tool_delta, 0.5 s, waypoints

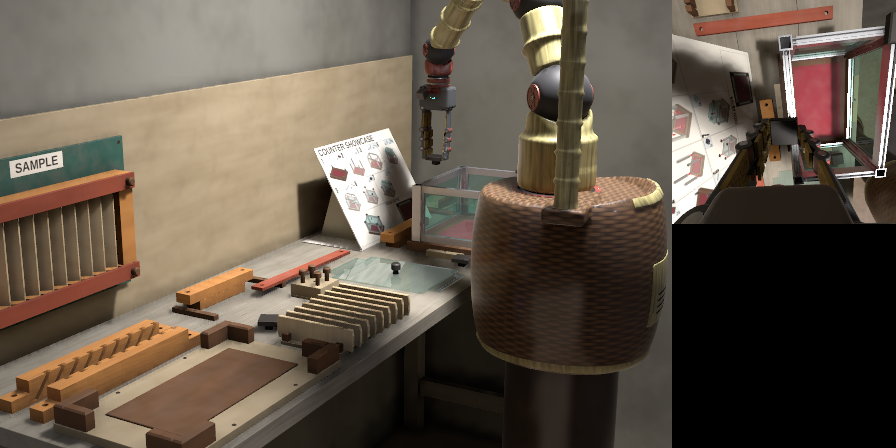R 273 463 2618, -1 100 -1, 83 0 -56, 43. Base. Camera 1556, 0 25 97, 100 1 0

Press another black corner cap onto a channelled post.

R619507510501501495491 B500500500
